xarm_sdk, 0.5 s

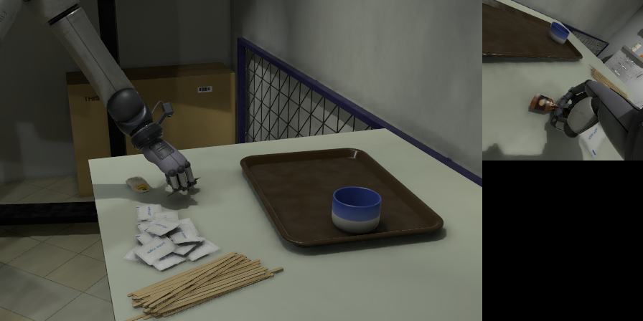R 411 -370 16, 27 -11 -96, -36 -93 0, 0, tips 14 28 91, 17 41 91, 5 37 57, -8 34 51. Camera -465 -962 507, 82 43 -38, 47 -88 0
arm.set_servo_cartesian([410.9, -370.4, 16.4, 179.8, -17.0, -21.1])
arm.set_gripper_position(0)
arm.move_thumb(14.5, 27.9, 91.2)
arm.move_index(16.8, 41.1, 91.0)
arm.move_middle(5.3, 36.8, 57.2)
arm.move_ring(-8.4, 34.0, 50.7)

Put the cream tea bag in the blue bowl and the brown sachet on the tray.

arm.set_servo_cartesian([415.4, -379.8, 51.7, 179.8, -16.9, -21.1])
arm.move_thumb(14.6, 32.5, 89.0)
arm.move_index(16.7, 38.2, 88.9)
arm.move_middle(5.2, 36.8, 57.1)
arm.move_ring(-8.4, 35.0, 50.1)
